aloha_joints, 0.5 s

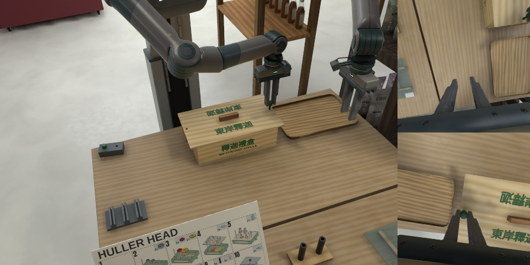R joints 55 -17 -94 76 -124 88 -79, 398 260 868, 0 0 -100, -9 -100 0, 18. L joints 85 48 -109 79 90 -67 -64, 665 402 950, 0 0 -100, -99 11 0, 35. Torso joints 868. Base. Camera 1349 -341 1692, -72 22 -66, 35 93 -8
[1.476, 0.832, -1.896, 1.380, 1.579, -1.167, -1.121, 0.27, 0.968, -0.304, -1.645, 1.331, -2.157, 1.543, -1.385, 0.14, 0.868, 0.000, 0.000, 0.000]

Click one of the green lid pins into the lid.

[1.475, 0.830, -1.896, 1.375, 1.581, -1.167, -1.125, 0.27, 0.938, -0.309, -1.675, 1.271, -2.176, 1.492, -1.410, 0.00, 0.867, 0.000, 0.000, 0.000]
